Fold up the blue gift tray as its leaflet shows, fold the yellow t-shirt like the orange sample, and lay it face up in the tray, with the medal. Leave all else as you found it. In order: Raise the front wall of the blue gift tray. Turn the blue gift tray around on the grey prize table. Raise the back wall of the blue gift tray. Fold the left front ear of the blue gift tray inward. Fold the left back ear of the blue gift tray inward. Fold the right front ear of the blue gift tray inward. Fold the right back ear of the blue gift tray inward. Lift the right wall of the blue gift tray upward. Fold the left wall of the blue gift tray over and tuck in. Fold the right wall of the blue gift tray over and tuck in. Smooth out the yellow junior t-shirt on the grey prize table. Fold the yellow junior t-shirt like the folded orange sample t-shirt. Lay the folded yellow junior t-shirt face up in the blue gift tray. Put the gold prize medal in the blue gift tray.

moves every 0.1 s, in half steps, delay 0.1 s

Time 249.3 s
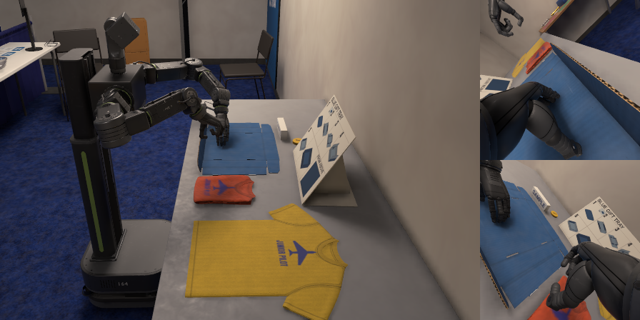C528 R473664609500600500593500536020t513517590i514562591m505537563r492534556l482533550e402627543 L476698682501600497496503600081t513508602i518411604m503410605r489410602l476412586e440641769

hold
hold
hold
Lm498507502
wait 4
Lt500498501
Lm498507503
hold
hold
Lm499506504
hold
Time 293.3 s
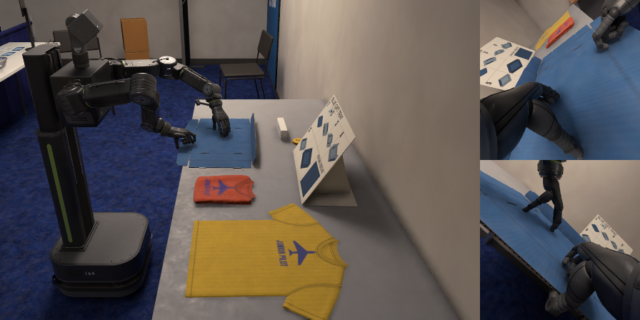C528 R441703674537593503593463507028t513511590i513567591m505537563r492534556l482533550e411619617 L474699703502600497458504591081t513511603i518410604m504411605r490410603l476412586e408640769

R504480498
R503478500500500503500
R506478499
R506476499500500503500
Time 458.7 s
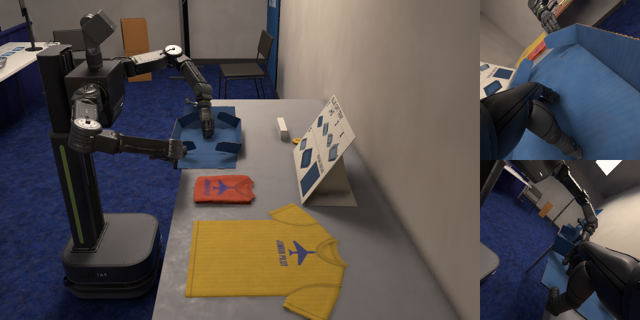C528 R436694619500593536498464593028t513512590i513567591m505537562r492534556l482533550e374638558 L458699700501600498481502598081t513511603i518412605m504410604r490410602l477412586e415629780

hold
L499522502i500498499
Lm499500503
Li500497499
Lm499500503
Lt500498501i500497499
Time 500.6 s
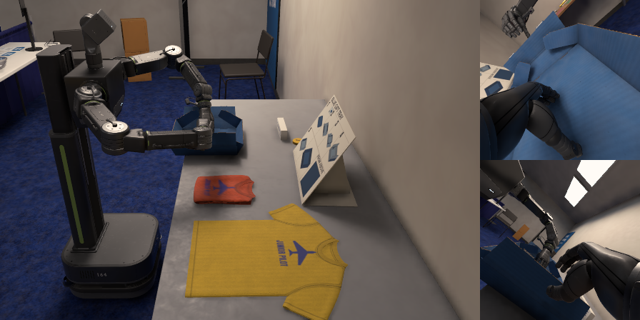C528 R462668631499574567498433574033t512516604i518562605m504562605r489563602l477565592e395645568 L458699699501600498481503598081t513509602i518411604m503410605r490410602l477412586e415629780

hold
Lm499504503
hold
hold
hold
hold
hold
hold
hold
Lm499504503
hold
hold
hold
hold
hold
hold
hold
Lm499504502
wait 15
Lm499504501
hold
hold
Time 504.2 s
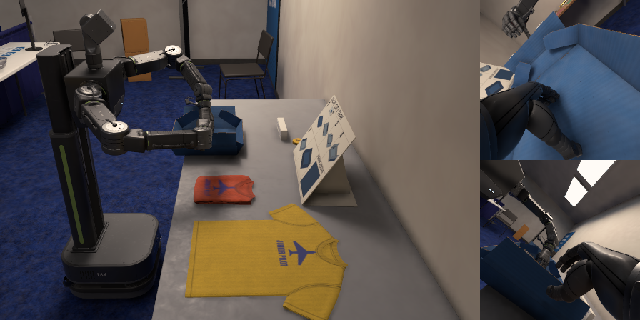C528 R462668631499574567498433574033t512516604i518562605m504562605r489563602l477565592e395645568 L458699699501600498481503598081t513509602i518411604m503410605r490410602l477412586e415629780

Lm499504502
hold
Lm499504503
hold
hold
hold
hold
hold
hold
hold
hold
Lm499504503
hold
hold
hold
hold
hold
hold
hold
hold
hold
hold
hold
hold
Lm499504502
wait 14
Lm499504501
hold
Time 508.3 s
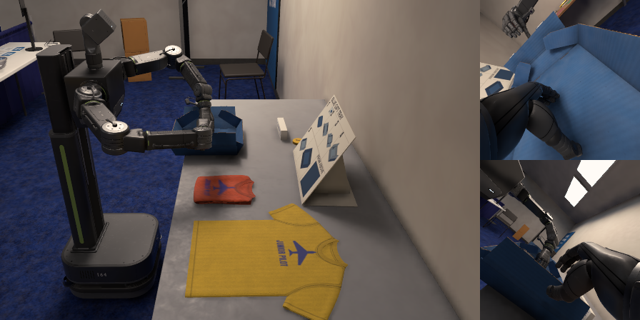C528 R462668631499574567498433574033t512516604i518562605m504562605r489563602l477565592e395645568 L458699700501600497481503598081t513509602i518411604m503410605r490410602l477412586e415629780

hold
R500502503
R500504518 Lm499504503
R500508534e505518507
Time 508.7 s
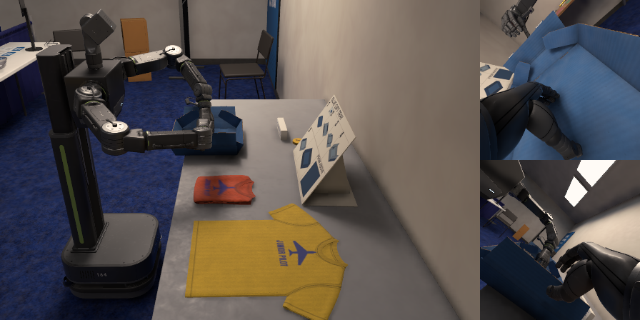C528 R462669631499574567498433574033t512516604i518562605m504562605r489563602l477565592e395645568 L458699699501600498481502598081t513509602i518411604m503410604r490410602l477412586e415629780

R500512544e508526509
R499514546e505530509
R500514547e508530512
R500512544e508528512
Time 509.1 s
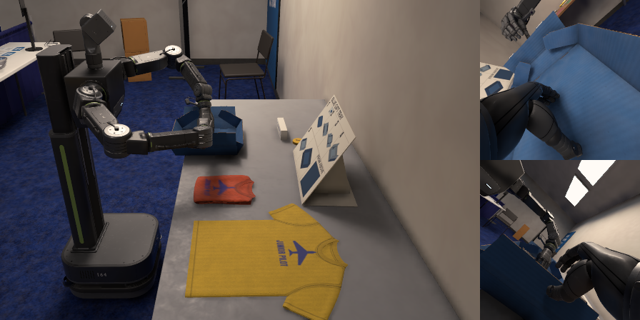C528 R462670638499575567498433575033t512516604i518562605m504562605r489563602l477565592e396649569 L458699699501600498481503598081t513509602i518411604m503410605r490410602l477412586e415629780

R500508531
hold
hold
hold
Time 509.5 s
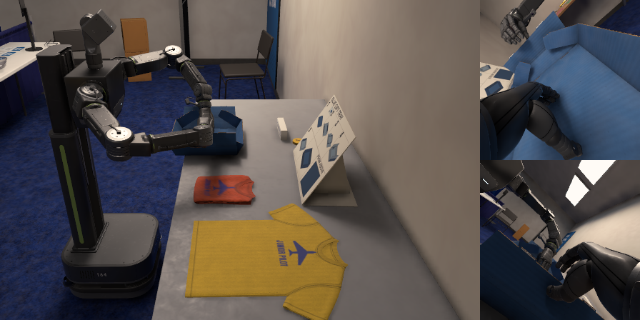C528 R462672643499574567498433574033t512516604i518562605m504562605r489563602l477565592e397652571 L458699699501600497481503598081t513509602i518411604m503410605r490410602l477412586e415629780

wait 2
Lm499504503
hold
Rt500504500i500497500m500497500r500497500l500497500
R501506496503500500500t500510500i500492500m500491500r500491500l500491500
R504510493t500505500i500499500m500499500r500494500l500494500
R502512491t502517495i500492498m500496498r500494500l500495500e497516503
R502510494t503529488i499485495m500492497r500496500l500496500e499518504
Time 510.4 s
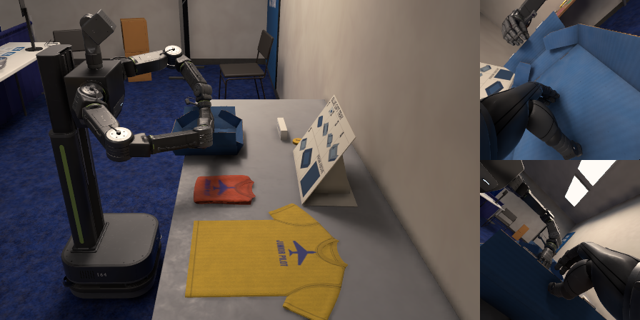C528 R462672642499574567498433574022t512522605i518557605m504557605r489556602l476558592e397653571 L458698700501600497481503598081t513509602i518411604m503410605r490410602l477412586e415629780

Rt504534482i499480493m500489496e497514503
Rt502518491i500489496m500494498
Rt502515493i500485494m500493498r500497500l501497500
Ri500483493r501494498
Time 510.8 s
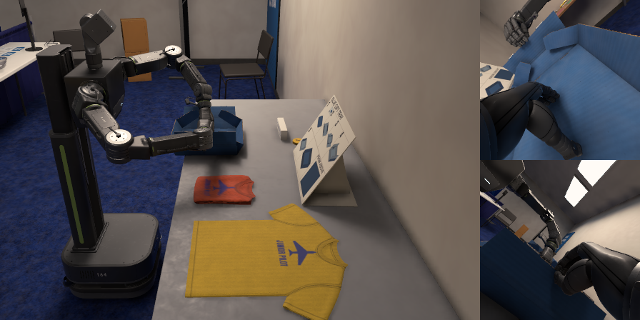C528 R462673641499574568498432574000t514540598i517552604m504553603r489553602l476554592e396655571 L458698700501600497481503598081t513509602i518411604m503410605r490410602l477412586e415629780

Rt502515492i499482493m500491497r501494498l500497500 Lm499504502
Rt502513494i499484494m500492497l500497500
Rt501509496i500489496m500494498r500497499
Rt501504499i501492498m500496499r500499500
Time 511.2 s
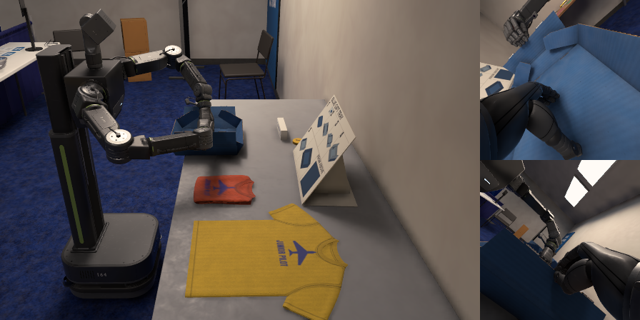C528 R462673641499574568498432574000t514540600i516551604m503551604r490551602l477550592e396655571 L458698700501600497481503598081t513509602i518411604m503410605r490410602l477412586e415629780

Rt500500501i501495499m500498500
Rt500496502i500497499m500499500r500501500
Rt499493502i500498499
R500506503t499491503i500499500m500500499r500499500
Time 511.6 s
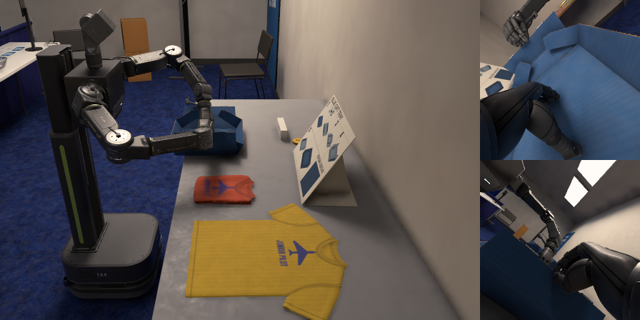C528 R462673641499574568498432574000t514539601i518551605m503551605r490551602l477549592e396655571 L458699700501600497481503598081t513509602i518411604m503410605r490410602l477412586e415629780

R501504508m500501500r500501500
R500502516t500498501i500498500m500500501r500500501l500499500
R500498518497502500500t500502500r500499500e503510505 Lm499504501
R499498520i500499500m500498500r500499500e503512505
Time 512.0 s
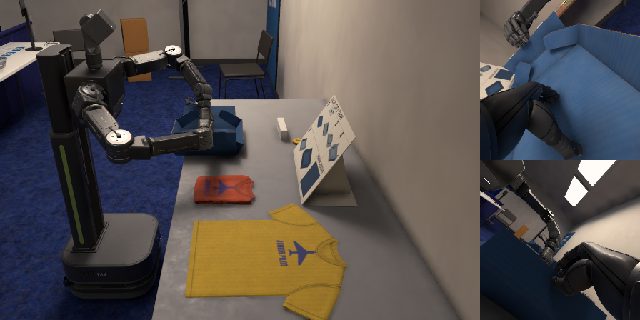C528 R462674643499574568498432574008t513531603i518551605m503552605r489552602l477549592e397655572 L458699700501600497481503598081t513509602i518411604m503410605r490410602l477412586e415629780

R499498520t500501500l500499500e501516506
R500498518t500499500m500499500
R501500514i500499500
Lm499504503
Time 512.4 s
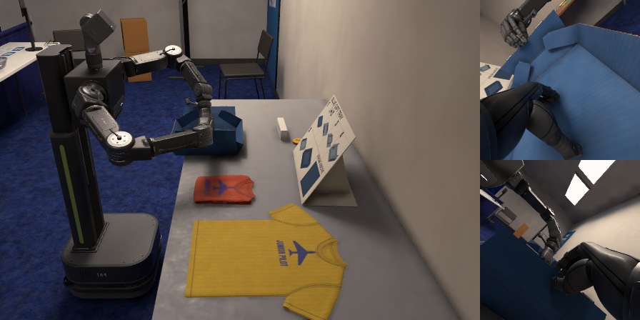C528 R462673646499575567499433575007t512531604i518551605m503551605r489552603l477548592e397657572 L458699699501600498481502598081t513509602i518411604m503410604r490410602l477412586e415629780

Rt500499501i500500499m500500499
hold
Rt500499501
hold
hold
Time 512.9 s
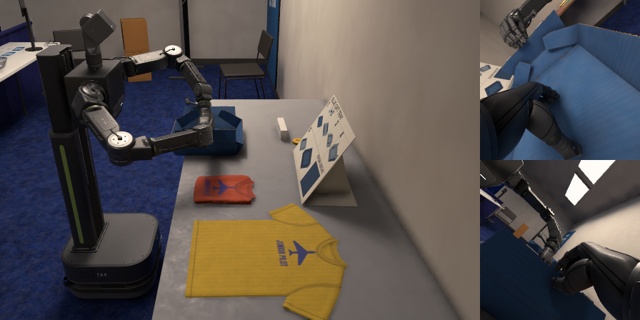C528 R462673647499574567499433574010t512530604i518552605m503552605r489552602l477548592e397657573 L458699699501600497481503598081t513509602i518411604m503410605r490410602l477412586e415629780

hold
Rt500498500i500500501
hold
R501502506499500502500
R500502513497498500500
R501502521494498501500
R501502524
R500502518 Lm500504503
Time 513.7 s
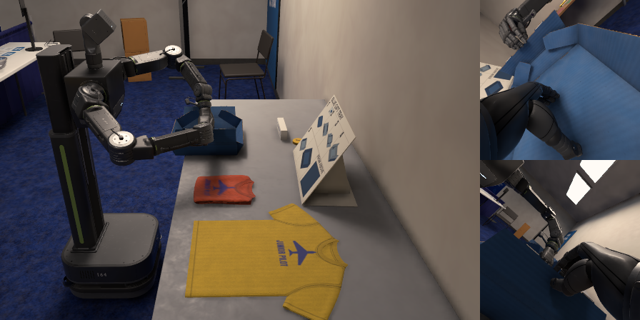C528 R462673649499576565498435576011t512529604i518552606m503552605r489552602l477548592e398657574 L458699700501600497481503598081t513509602i518411604m503410605r490410602l477412586e415629780

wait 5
Lm499504502
hold
hold
R502504507487500500500
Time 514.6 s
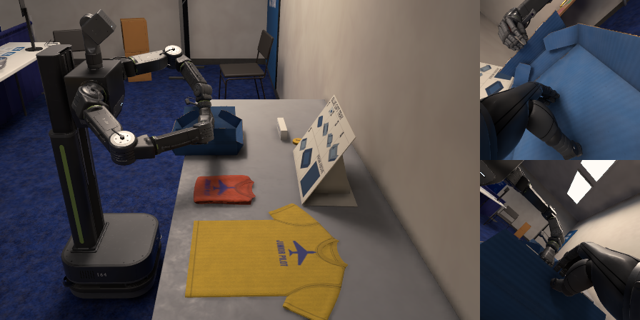C528 R461673651499576565498435576011t512529604i518552606m503552605r489552602l477548592e399657574 L458699700501600497481503598081t513509602i518411604m504410605r490410602l477412586e415629780

R503506513473500501500
R502508520464502499500
R502508520464502499500
R503506513474502500500
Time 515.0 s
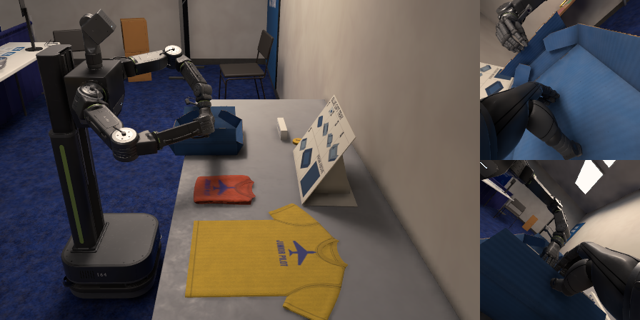C528 R462674652499585553499447585011t512529604i518553606m503553605r489552602l477548592e401655575 L458699700501600497481503598081t513509602i518411604m503410605r490410602l477412586e415629780

Lm499505502
hold
hold
hold
R501504498500500500500
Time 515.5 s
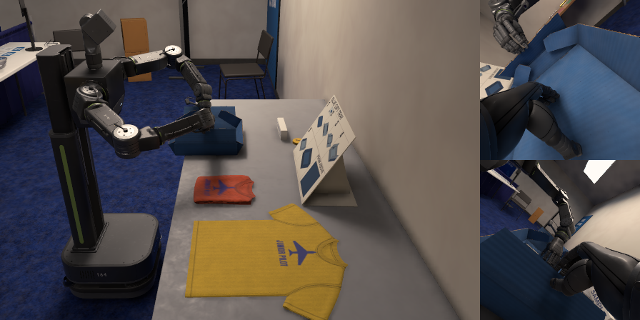C528 R462674653500589545499455589011t513529604i518553606m503553605r489552602l477548592e402652575 L458699700501600497481503598081t513509602i518411604m503410605r490410602l477412586e415629780

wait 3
R499506504492500501500
R501510508482500500500
R500512513473500501500
R500512513470500501500
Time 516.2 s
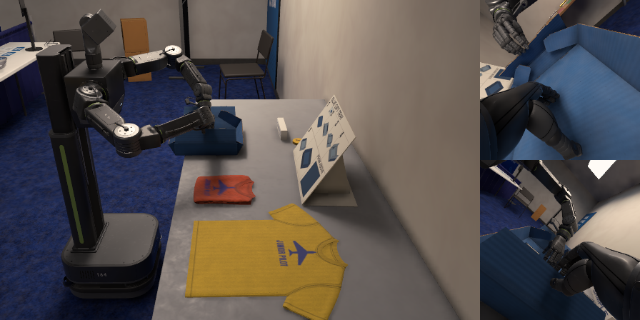C528 R462675654500593537498463593011t513529604i518553606m503553605r489552603l477548592e404650576 L458699700501600497481503598081t513509602i518411604m503410605r490410602l477412586e415629780

R500514513470500501500e521470512
R500514510473500501500e518474513
R501512506482500500500
R500510503490500500500
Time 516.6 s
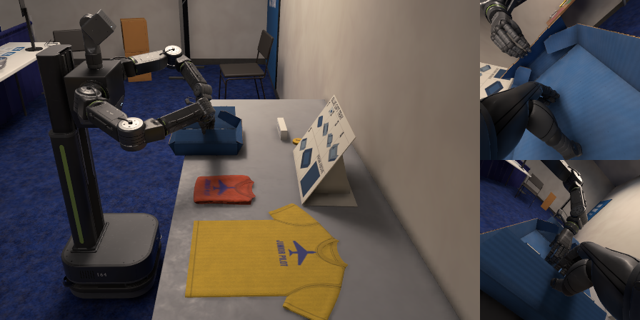C528 R461676656499598522498478598011t512529604i518553606m503553605r489553603l477548592e407646578 L458699700501600497481503598081t513508602i518411604m503410605r490410602l477412586e415629780

R500508500
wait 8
Lm499506502
hold
hold
hold
hold
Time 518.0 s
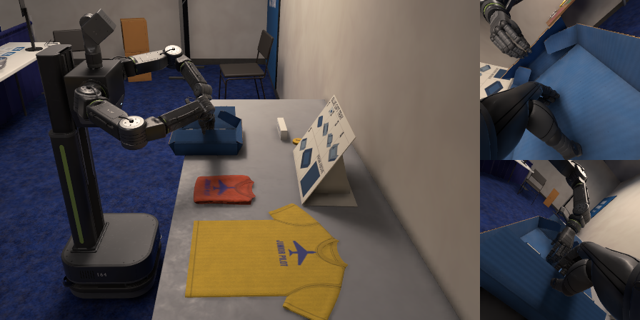C528 R461676656500598520498480598011t512529604i518553606m503553605r489553603l477548592e407645579 L458699700501600497481503598081t513508602i518411604m503410605r490410602l477412586e415629780

hold
hold
hold
Lm500506503
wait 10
Lm499507502
hold
hold
hold
hold
Lt500498501
hold
hold
hold
hold
hold
hold
hold
hold
Lm500506503
hold
hold
hold
hold
hold
R500514503486500501500
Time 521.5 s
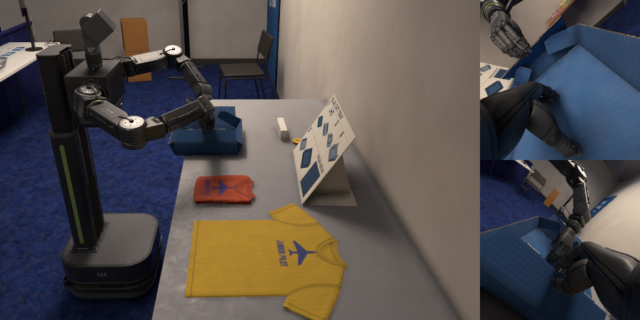C528 R461676656500598520498480598011t512529604i518553606m503553605r489553603l477548592e407645579 L458698699501600497481503598081t513508603i518411604m503410605r490410602l477412586e415629780

R501520506473500501500
R501524508462500502500
R501524508460500501500
R501520506470500501500
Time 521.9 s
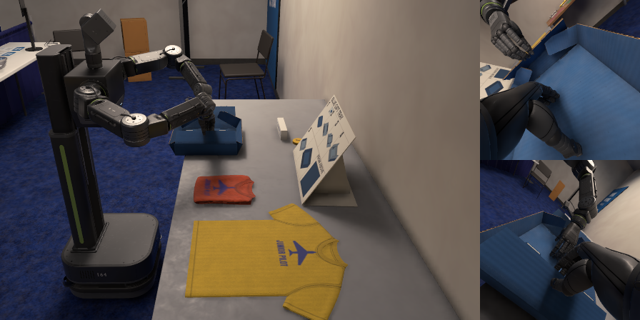C528 R461678657500600508498492600011t512529604i518553606m503553605r489553603l477548592e410643581 L458698699501600497481503598081t513508603i518411604m503410605r490410602l477412586e415629780

hold
Lm499506502
hold
hold
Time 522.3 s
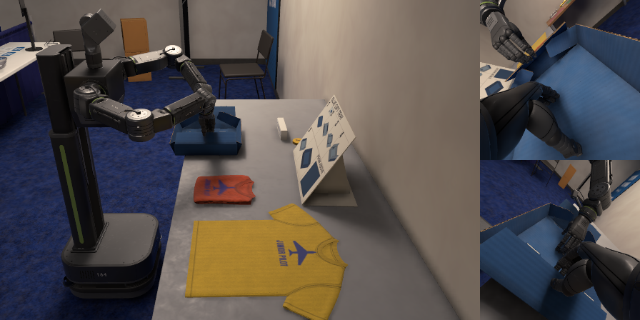C528 R461680657500600494498506600011t512529604i518553606m503553605r489553603l477548592e413640584 L458698700501600497481503598081t513508603i518411604m503410605r490410602l477412586e415629780

hold
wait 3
R501514498494500501500
R503520500487500500500
R503524500483500499500e513490516 Lt501498500
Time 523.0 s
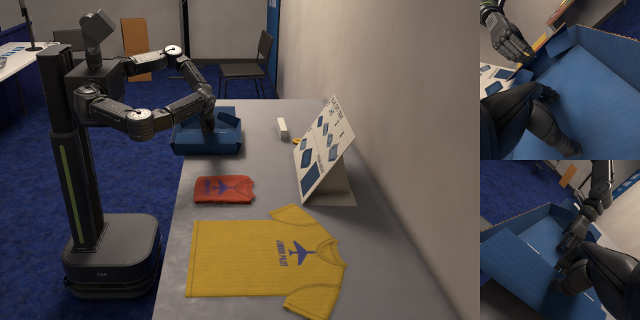C528 R461680657500600492498508600011t512529604i518553606m503553605r489553603l477548592e413640584 L458698699501600498481503598081t513508603i518411604m503410605r490410602l477412586e415629780

R502526501483500499500e513484513
R501522498489500501500e506488508
R501516498494500501500t500501500
Ri500498499
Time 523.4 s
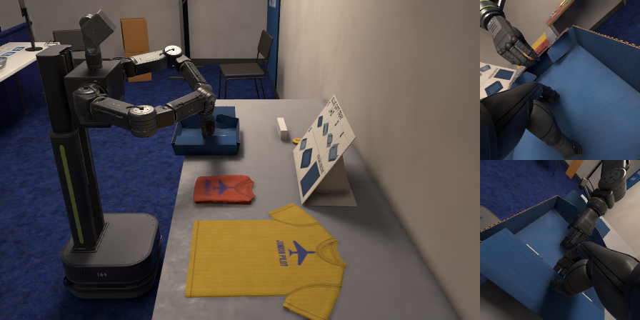C528 R461683657501599483498517599013t513527604i518553606m503553605r489552602l477548592e415638587 L457699700501600498481502598081t513508602i518411604m503410605r490410602l477412586e415629780

Lm500507502
hold
Rt500504500i500498500
Rt500505499i500497500m501498500
Ri500497499
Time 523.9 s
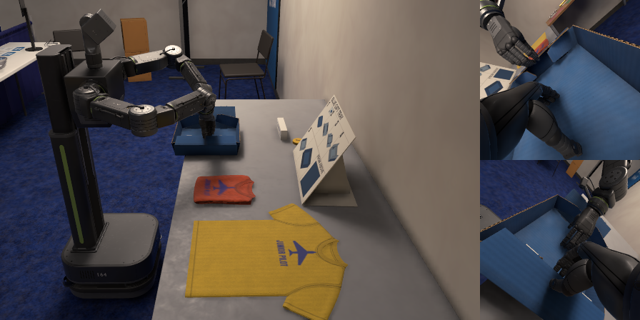C528 R462683657501598482498518598013t513528605i518553606m503553605r489552602l477548592e415637587 L458699700501600498481502598081t513508602i518411604m503410605r490410602l477412586e415629780

hold
Rt500503499i500498499 Lm500507503
R501512496
R499516494502500501500t500502500
R499518494i500499500
R499520494
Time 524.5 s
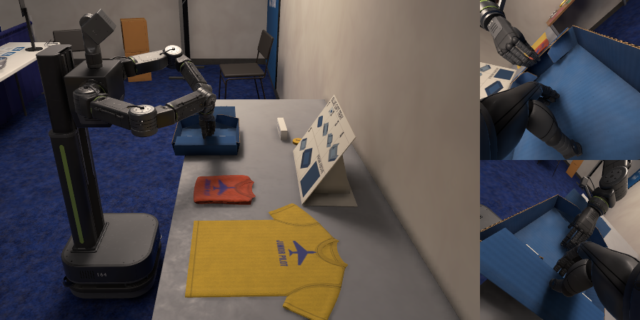C528 R462683657501598482498518598013t513527604i518552605m504552606r489551602l477548592e415638587 L458698700501600498481503598081t513508602i518411604m503410605r490410602l477412586e415629780

R499518494
R499514494502500501500
hold
Rt500501500
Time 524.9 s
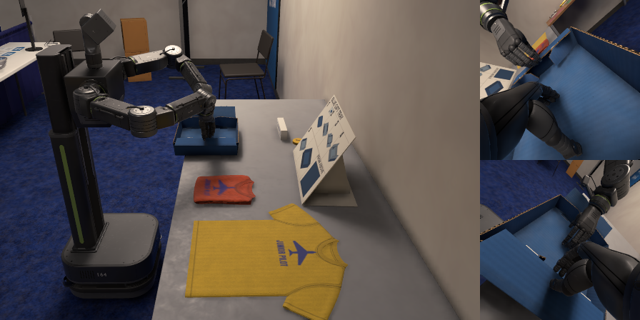C528 R461684657500598483498517598012t512528605i518553606m504552606r489551602l477548592e415638587 L458699700501600498481503598081t513508602i518411604m503410605r490410602l477412586e415629780

R501512496 Lm499508502
hold
hold
hold
hold
hold
hold
Lm500508503
hold
hold
hold
hold
hold
Lm500509502
hold
hold
hold
hold
Lm500509503
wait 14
Lm500510502
hold
hold
hold
hold
R502502491509500502500 Lm500510503
R500492487514500502500t500498500i500502500m500502500r500503500l499504501 Lt501498500
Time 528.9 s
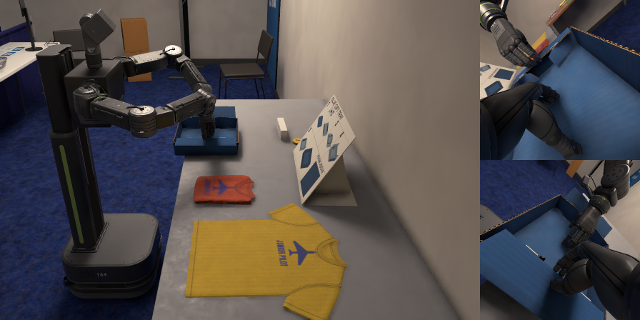C528 R461684657500598483498517598012t512528605i518553606m504552606r489551602l477548592e415638587 L458699699501600498481502598081t513508602i518411604m503410605r490410602l477412586e415629780

R501482483520500501500t500488500i500511500m499510500r500511501l498513502
R500474484521500499500t500480500i500519500m500518500r500516501l500522501
R500472484522500502500t500479500i499518500m500515500r500518500l501521499
R502472486520500501500t500483499m500512499r500513499l502514498
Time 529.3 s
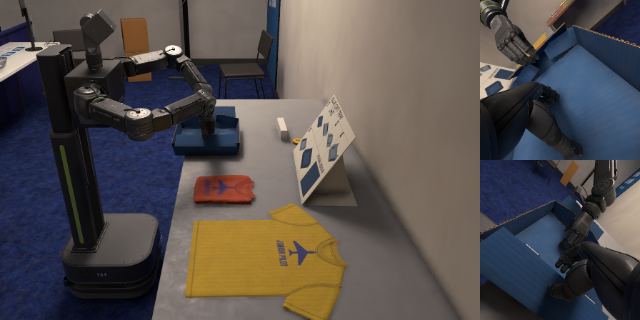C528 R461680654500600495498505600045t512511605i518569606m504568606r489566603l476569593e412639582 L458699699501600497481503598081t514509602i518411604m504410605r490410602l477412586e415629780

R501474483519500503500t500489498l501507498
R500474482517500501500t500496500
R501474480514500502500t500502500r500501500
R501474480513500500500 Lm499509503
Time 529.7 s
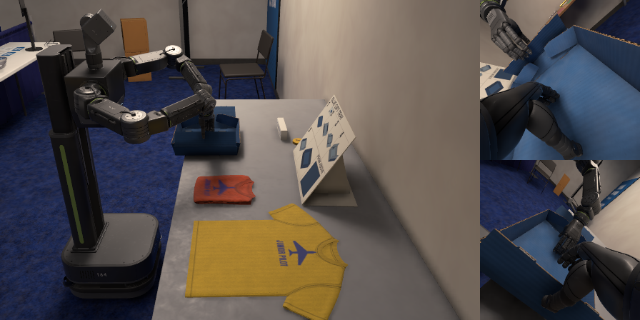C528 R462675652499600505498495600059t512502604i517574606m503574605r489574602l477576591e409640579 L458699699501600497481503598081t514509602i518411604m504410605r490410602l477412586e415629780

R501476480513500500500
R501476480513500500500
R501482477513500500500
R500488474510500500500
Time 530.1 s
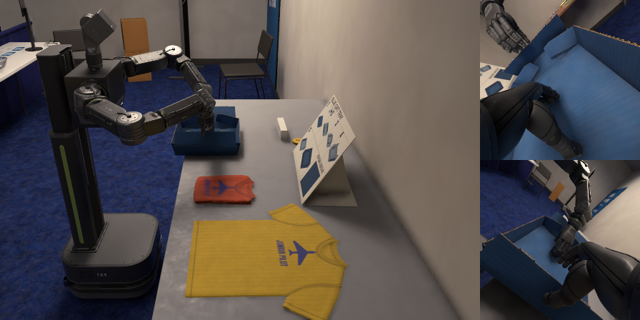C528 R462671649499599512498488599056t513505604i517574606m503574605r489574602l477576591e407640577 L458699699501600497481503598081t513509602i518411604m503410605r490410602l477412586e415629780

R500494472510500500500
R501500470507500501500e482500485
R503502468507500501500
R501504467506500499500
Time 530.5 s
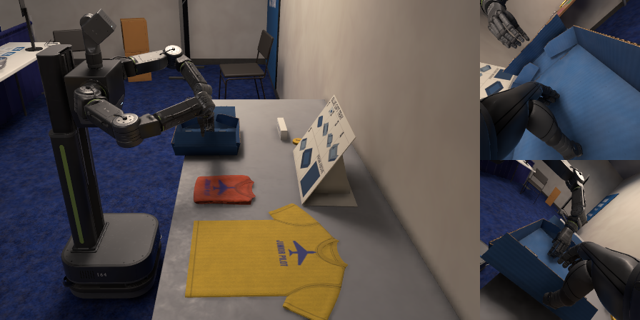C528 R462670643499598518498482598056t513505604i517574606m503574605r489574602l477576591e403641574 L458699699501600497481503598081t513509602i518411604m503410605r490410602l477412586e415629780

R501504467506500499500
R500504469504500501500
R501502480504500501500
R500502490
